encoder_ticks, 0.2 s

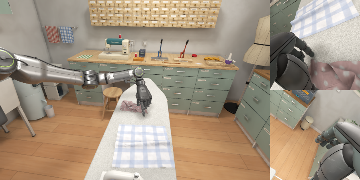R joints 121 7 36 13 -115 27, 708 44 1567, 0 0 -100, 100 0 0, 114, tips 18 -13 147, 25 124 148, 5 125 149, -15 125 145, -33 123 122. L joints 31 53 56 83 -91 -79, 627 598 896, 0 -1 -100, -43 90 0, 67, tips 18 2 148, 18 -114 149, 8 -52 88, -12 -48 79, -26 -47 71. Torso joints 772. Camera 686 -169 1469, -11 87 -48, 99 14 1
3423,2124,2455,2200,737,2355,114,18,-13,147,25,124,148,5,125,149,-15,125,145,-33,123,122,2397,2649,2690,2996,1011,1149,67,18,2,148,18,-114,149,8,-52,88,-12,-48,79,-26,-47,71,772

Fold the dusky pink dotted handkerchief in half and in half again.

3424,2124,2454,2200,737,2355,114,18,-13,147,25,124,148,5,125,149,-15,125,145,-33,123,122,2396,2645,2694,2998,1013,1152,63,18,-2,149,18,-114,149,8,-52,88,-12,-48,79,-25,-47,72,771
